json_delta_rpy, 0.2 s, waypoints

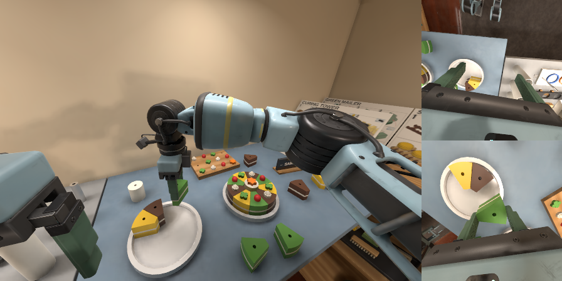R 557 -19 125, 0 0 -100, 96 -27 -1, 59. L 340 134 244, 0 0 -100, 0 100 0, 110. Base. Head -16 25. Camera 229 -25 419, 87 -25 -42, -28 -96 0

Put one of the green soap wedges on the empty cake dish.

{"right": {"position": {"x": 8.6, "y": 26.6, "z": -13.0}, "rotation": {"roll": -0.2, "pitch": -0.5, "yaw": 3.5}, "grip": 0.48}, "left": {"position": {"x": -0.1, "y": -0.2, "z": 0.1}}, "head": {"pan": 0.0, "tilt": -0.1}}
